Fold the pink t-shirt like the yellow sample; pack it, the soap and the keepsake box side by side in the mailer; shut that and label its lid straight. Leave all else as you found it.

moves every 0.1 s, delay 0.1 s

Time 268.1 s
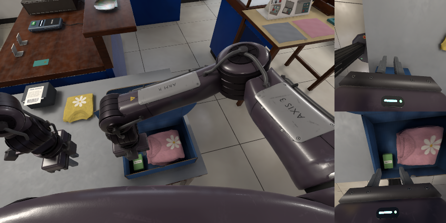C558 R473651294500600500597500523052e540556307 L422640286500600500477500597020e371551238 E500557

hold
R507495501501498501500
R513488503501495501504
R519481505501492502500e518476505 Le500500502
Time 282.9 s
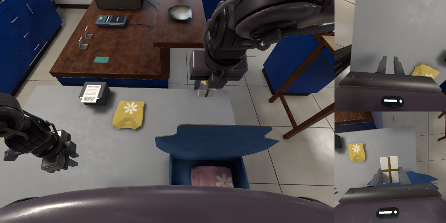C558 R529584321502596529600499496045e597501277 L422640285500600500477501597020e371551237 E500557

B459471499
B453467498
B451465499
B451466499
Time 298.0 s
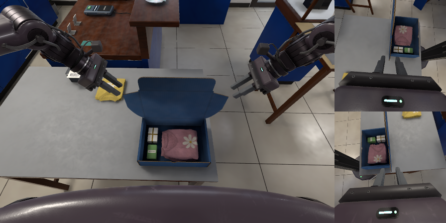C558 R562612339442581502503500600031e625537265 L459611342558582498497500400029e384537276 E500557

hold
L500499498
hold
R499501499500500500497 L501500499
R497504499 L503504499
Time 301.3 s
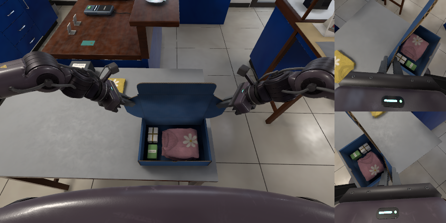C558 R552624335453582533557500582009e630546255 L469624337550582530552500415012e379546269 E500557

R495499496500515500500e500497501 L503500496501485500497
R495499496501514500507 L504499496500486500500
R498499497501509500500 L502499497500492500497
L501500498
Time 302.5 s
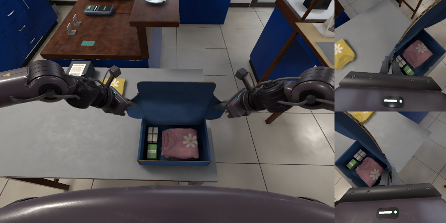C558 R550624333461581543574500568007e630546254 L470624335542581541570500428008e379546269 E500557

L500500499500500500508
hold
hold
L499499499
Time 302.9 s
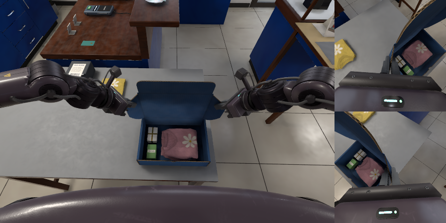C558 R550624333461581543574500568008e630546254 L470624335542581540569500428004e379546270 E500557

hold
L500499498500500500500
hold
R500499499500501500500
R500499499500506500500 L500500499500494500500
R500499499500512500500 L500500499500488500500
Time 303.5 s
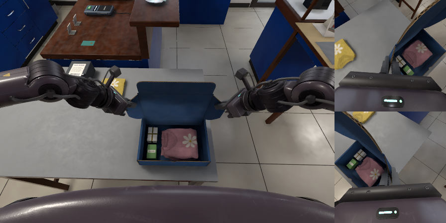C558 R550624333461581543574500567008e630546254 L470624335542581540569500428007e379546270 E500557

R500499499500516500500 L500499498500484500500
R500499499500517500500 L500499498500483500500
R499499498500517499500 L501500498500483500500
R498499497500517499500 L502500497500484501500
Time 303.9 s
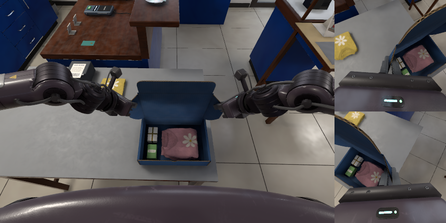C558 R550624333470581550586501551009e630546256 L470624335533581548583499444009e381546273 E500557

R497500496500516499500 L502500496500484501500
R497500496500516500500e489492525 L502500496500484501500e518495525
R497499496500516500500e486491529 L503499496500484501500e522494526
R497499497500516499500e482490533 L503499496500484500500e524495526
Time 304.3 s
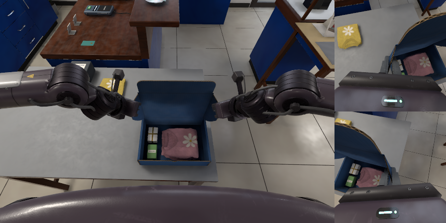C558 R548624332483582555596501529009e626544264 L472624334520582554594500465009e387545281 E500557

R496499497500516499500 L504500497500484500500e528496528
R495499497500516500500 L504500498500484500500e531496528
R495500498500516500500 L504500497500484500500e535490527
R495500498500516500500 L505500497500484500500e539487526
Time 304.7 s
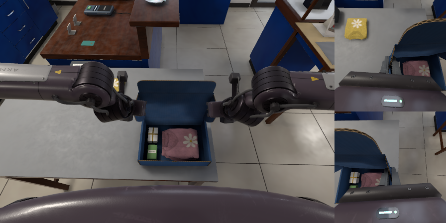C558 R547624331495582558600500509008e618540278 L473624333509581557599500485008e398543292 E500557

R495499498500516500500e464489534 L505500498500484500500e541483522
R494499498500516500500e461484531 L505499498500484500500e541482518
R494499499500516500500e458482527 L505499498500484500500e541484515
R494499498500516500500e460483522 L505499498500484500500e538485511
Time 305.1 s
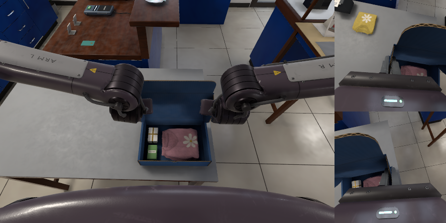C558 R545624331508581557599500486007e603535292 L475624333495581558600500508007e415536302 E500557

R496499498500511500500e473489513 L504500497500489500500e525490506
Re491495504
L501499498
hold
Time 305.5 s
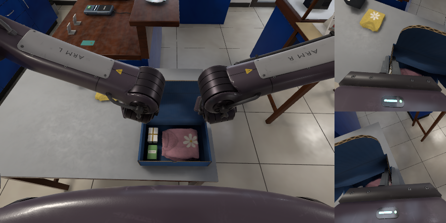C558 R543624330519581555595500468007e592530298 L477624332484581556596501527007e426531305 E500557

R499500498500500500513 L500500498500500499513
hold
R499499499 L500499498500500500500
R499499499 L500499499
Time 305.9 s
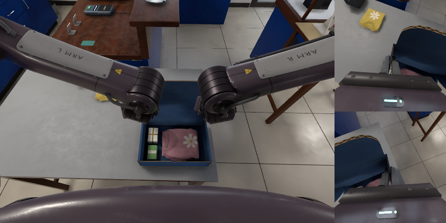C558 R543624330519581555595500468007e592530298 L477624332485581556596500527007e426532305 E500557

hold
hold
R499499498500500500513 L500499499500500500513
hold
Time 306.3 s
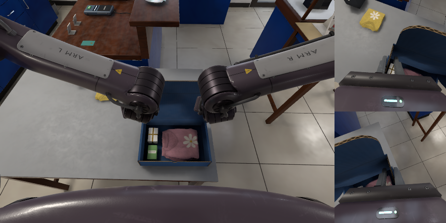C558 R543624331519581555595500468020e592530298 L477624332484581556596500526020e426532305 E500557

R500499499500500500513 L500499498500500500513
hold
hold
hold
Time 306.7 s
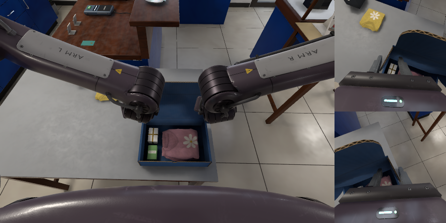C558 R543624331519581555595500468047e592530298 L477624332484581556596500526046e426532305 E500557

R499499499500501500515 L500500499500500500515
hold
R499500498500500500500
hold
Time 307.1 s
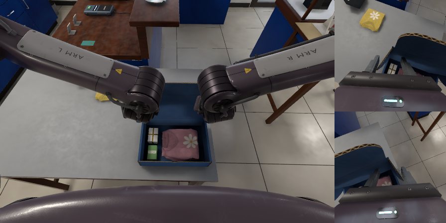C558 R543624331519582555594500467062e592530298 L477624332484581556597500526061e426532305 E500557

R500500498500500500514 L500499498500500500514
hold
L500499499
R499499499
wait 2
R501499498500494500500e508495494 L499500499500505500500e493493496
